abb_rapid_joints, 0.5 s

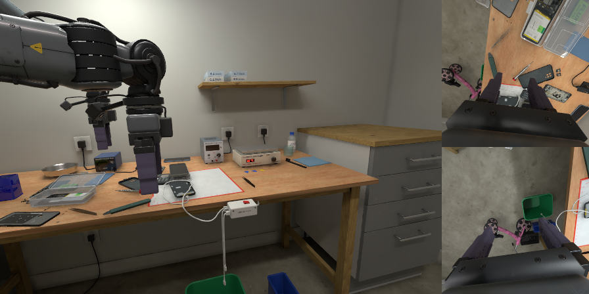R joints 25 -14 -26 64 -11 -93 41, 508 40 184, 0 0 -100, 0 100 0, 94. L joints 25 71 -53 112 -71 -25 125, 321 388 202, 0 0 -100, -9 100 0, 55. Torso joints 689. Base. Camera 561 -358 317, 21 96 -20, 97 -22 -4
T_ROB_R: MoveAbsJ [24.8,-13.9,-26.4,64.4,-11.0,-92.7,40.6], vmax, fine, tool0;
T_ROB_R: g_MoveTo 94.0;
T_ROB_L: MoveAbsJ [24.9,71.4,-53.4,111.7,-70.6,-25.4,124.6], vmax, fine, tool0;
T_ROB_L: g_MoveTo 55.0;
Set_torso [688.6];
Set_base [0.0,0.0,0.0];

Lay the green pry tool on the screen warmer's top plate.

T_ROB_L: MoveAbsJ [25.7,54.3,-56.2,94.3,-66.8,-33.4,127.5], vmax, fine, tool0;
